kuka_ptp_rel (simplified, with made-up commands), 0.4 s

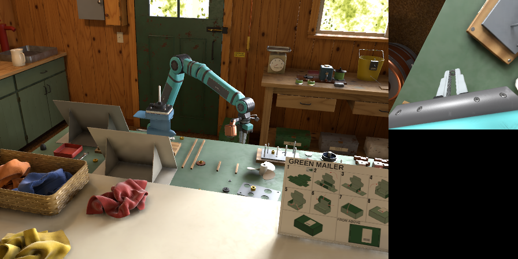R joints -59 20 90 -1 70 101, 470 665 66, 1 0 -100, 67 74 1, 12. Base. Camera 2322 781 967, -89 -20 -41, -22 97 2

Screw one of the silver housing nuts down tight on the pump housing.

PTP_REL {A1 4.51, A2 -4.92, A3 0.52, A4 -0.75, A5 4.52, A6 -1.55}
GRIP(6.6)
